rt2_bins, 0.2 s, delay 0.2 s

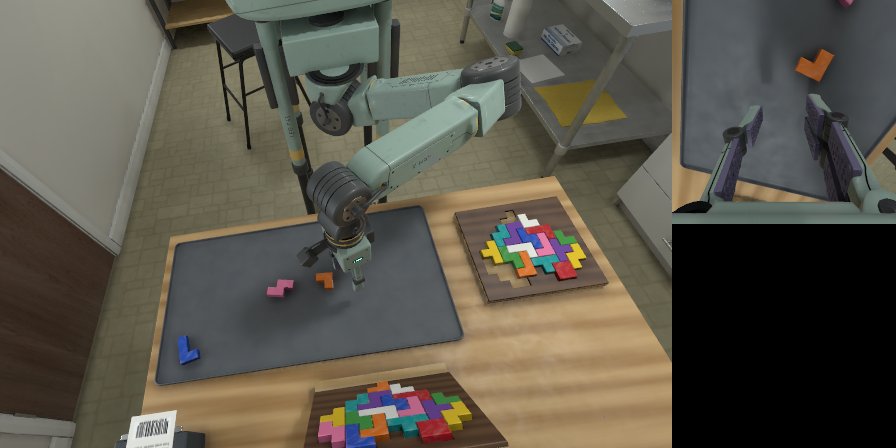R 639 -44 78, 0 0 -100, -95 -31 0, 46. Base. Camera 942 -56 704, -56 0 -83, 14 98 -10

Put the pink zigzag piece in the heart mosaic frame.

0 122 85 122 128 128 89 156 128 128 128
